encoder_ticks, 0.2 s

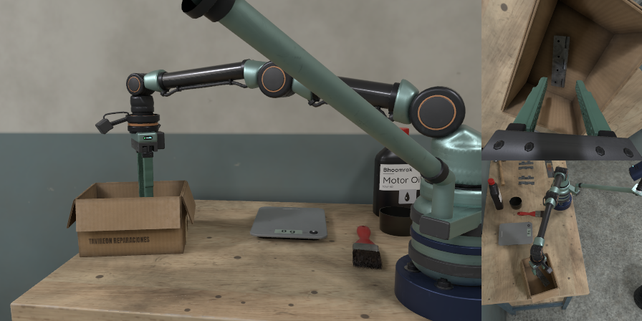R joints -27 73 22 84 129, 533 276 110, 1 1 -100, 98 -21 1, 47. Camera -316 644 340, 79 -58 -17, -59 -81 -1
1736,2881,2301,2999,3519,47

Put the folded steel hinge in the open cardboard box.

1735,2772,2410,2979,3520,51
